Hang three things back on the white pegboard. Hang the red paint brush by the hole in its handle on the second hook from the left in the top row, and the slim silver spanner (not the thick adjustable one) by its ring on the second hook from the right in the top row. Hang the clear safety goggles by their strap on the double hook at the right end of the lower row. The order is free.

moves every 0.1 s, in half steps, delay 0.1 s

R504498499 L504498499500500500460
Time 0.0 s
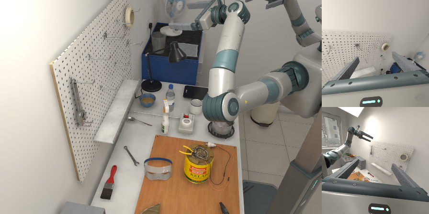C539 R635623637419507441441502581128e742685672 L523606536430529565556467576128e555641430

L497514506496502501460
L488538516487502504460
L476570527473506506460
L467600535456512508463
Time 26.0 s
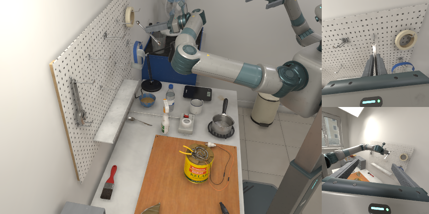C539 R635623637419507441441502581128e742684672 L487646592406531515516499599012e531636499

hold
hold
L503498497
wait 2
L489486500
L477476502
L469472504
L469480504501502501500
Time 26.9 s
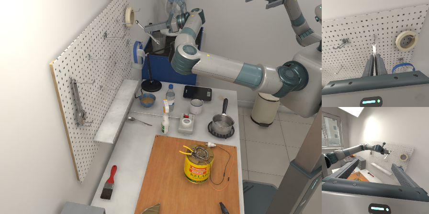C539 R635623637419507441441502581128e742684672 L485644592406531515516499599012e531636499

L476494503
L484506501
L490514501
L492516500
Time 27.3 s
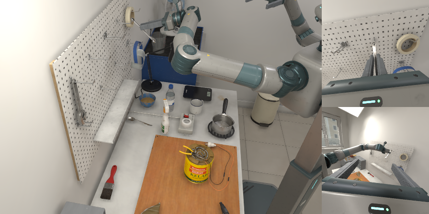C539 R635623637419507441441502581128e742684672 L480643593406531516517499599012e531636498

L492518500501500501500
L492520500501500504500
L490518501502500514500
L490516501503500524500
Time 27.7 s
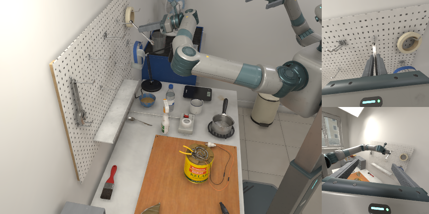C539 R635623637419507441441502581128e742684672 L478646593406530516517499599012e530638498

L490512501506500533500
L489512500507500534500
L487510501507500534500
L487510501506500533500
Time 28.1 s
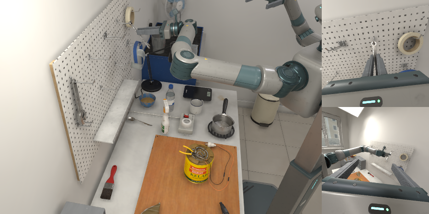C539 R635623637419507441441502581128e742684672 L475649594402514517517499599012e530643498

L487508501506500533500
L486506502506500536500
L486506502506500536500e497526514
L484504504506500536500e498524521
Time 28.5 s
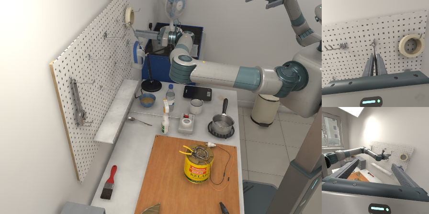C539 R635623637419507441441502581128e742684672 L472651594402494517517498599012e529648498

L481504503506500533500e498524518
L479504503506500530500e499522523
L476504503504500528500
L473504503505500526500
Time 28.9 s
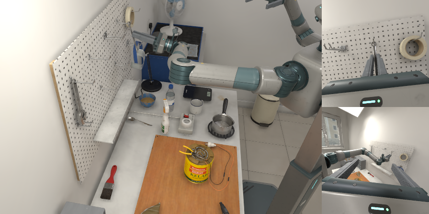C539 R635623637419507441441502581128e742685672 L469653595405474516517498599012e528652501

L472504504503500524500
L473504503505500523500
L482502501502502517500
hold
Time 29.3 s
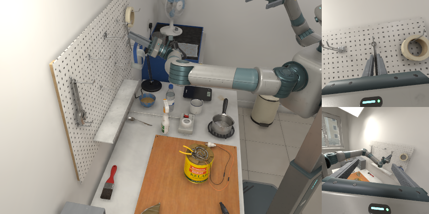C539 R635623637419507441441502581128e742685672 L463654596410459515517498598012e528655504

hold
hold
hold
hold
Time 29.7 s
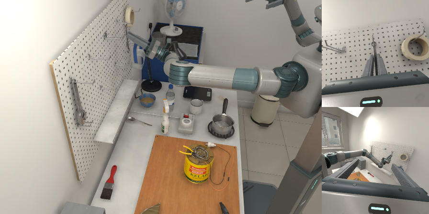C539 R635623637419507441441502581128e742685672 L462654596412456516518499598012e528656504

L503498497501498499534
hold
hold
L503496500
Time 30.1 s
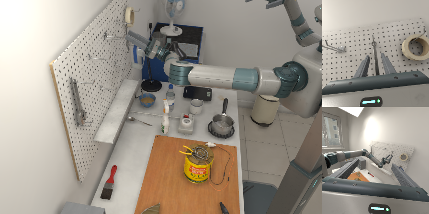C539 R635623637419507441441502581128e742685672 L462654596411456515518498598046e528656505

L510496499
L523498495499502501500
L546500491
L569500486
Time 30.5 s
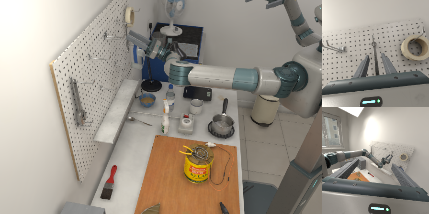C539 R635623637419507441441502581128e742685672 L464654596411456516518499598046e528656504

L590498483
L606496479
L616496478e500498503
L618498478e501496516
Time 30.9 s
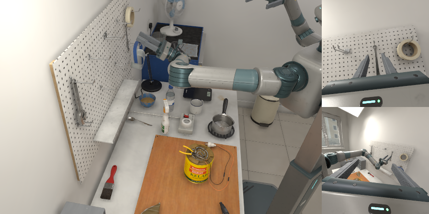C539 R635623637419507441441502581128e742685672 L479655593411457516519499598046e528657502

L610498481e501502518
L591498484e499518514
L563498488e500526511
L533498491e500520508
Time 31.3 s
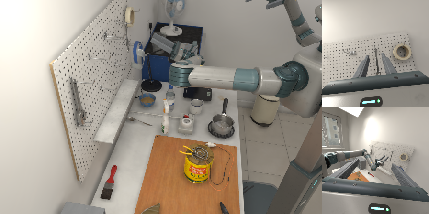C539 R635623637419507441441502581128e742685672 L497655590411457517519499598046e528657503

Le500510506
hold
hold
hold
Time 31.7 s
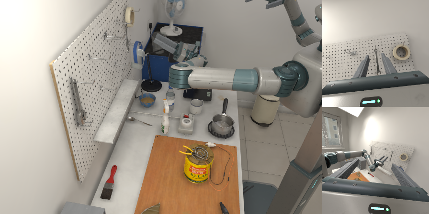C539 R635623637419507441441502581128e742684672 L499655590412456516518499598046e528659503

hold
hold
hold
L503498500
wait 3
L503498497
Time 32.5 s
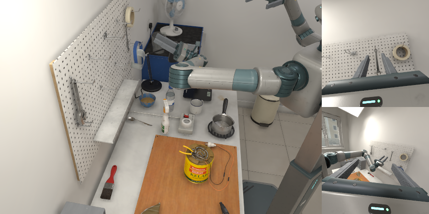C539 R635623637419507441441502581128e742684672 L499655590412456516518499598046e528659503

R503504497e497506500 L503502497e500504506
R503512497e497516500 L503510497e500512506
R503522497e496526501 L503522497e500524506
R501532499e496536501 L501532499e500536506
R501544499e496546501 L501542499e501548504
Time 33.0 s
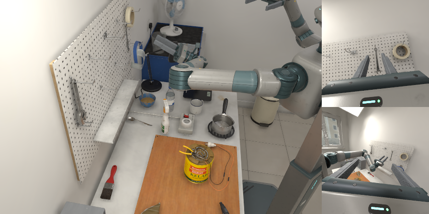C539 R635625637419507441441502581128e742686672 L499657590412456516518499598046e528661503

R501554499e497556500 L501552499e500556506
R503562497e499566499 L503562497e500562506
R503568497e500568497 L503566497e501564507
R503562497e499564499 L503562497e500562506
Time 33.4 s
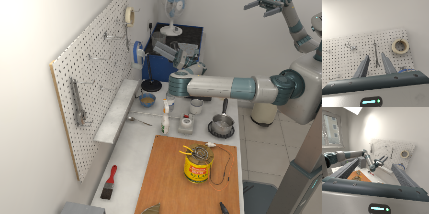C539 R635635637419507441441502581128e742695672 L499667590412456516518499598046e528670503

R503558497e499562499 L501558499e500560506
R503552497e494556500 L501552499e500556506
R501550499e494554500 L501550499e500554506
R501548499e496552501 L503546497e500552506
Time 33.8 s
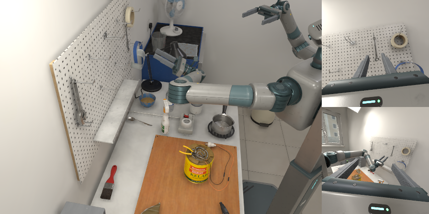C539 R635646637419507441441502581128e743706671 L499678590412456516518499598046e528680504

R501550499e497554500 L503550497e501554504
R503550497e497552500 L503548497e501554504
R504548499e497552500 L501548499e501552504
R504550499e497552500 L501548499e500552506
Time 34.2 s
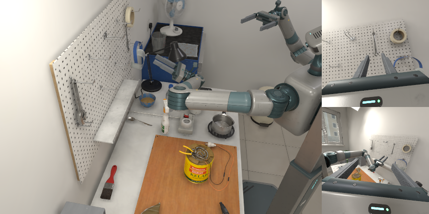C539 R635655637419507441441502581128e742715671 L499687590412456516518499598046e528689504

R501552499e497554500 L501552499e500554506
R501550499e496554501 L504550499e500554506
R501552499e497556500 L504552499e500556506
R503550497e496554501 L503548497e501554504
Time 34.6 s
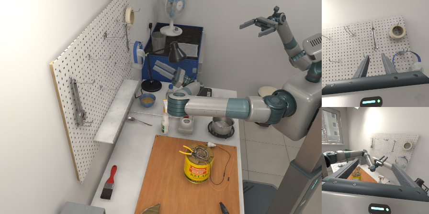C539 R635664637419507441441502581128e743724671 L499696590412456516518499598046e528698504

R503552497e497556500 L501550499e500556503
R503552497e497556500 L501552499e500556503
R503552497e497556500 L501552499e501556504
R501552499e497556500 L501552499e501556504
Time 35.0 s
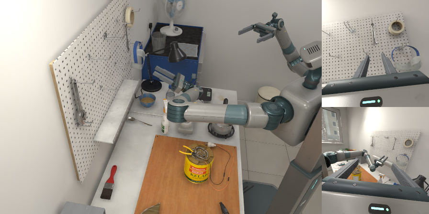C539 R635673637419507441441502581128e743733671 L499705590412456516518499598046e528708504

R501552499e496556501 L503550497e501554504
R501550499e494556500 L503550497e501554504
R503548497e494552500 L503546497e500552503
R503540497e496546501 L501540499e500546503
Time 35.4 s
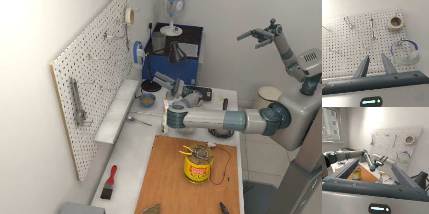C539 R635682637419507441441502581128e742743671 L499714590412456516518499598046e528717504

R503530497e494536503 L501530499e500540503
R501518499 L501518499
hold
hold
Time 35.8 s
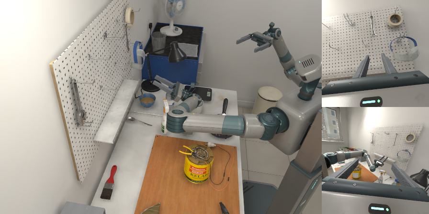C539 R635687637419507441441502581128e742749672 L499719590412456516518499598046e528724503

hold
L504512475500506494530
L503526451501514486500
L500544421500522476500
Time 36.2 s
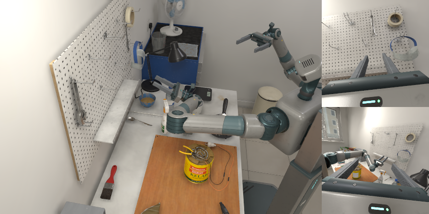C539 R635688638419507441441502581128e742749672 L499721588411458518520499598070e528724502

L496558401500528470500
L492566391497532467500
L488570389496534466500
L485572389493534466500
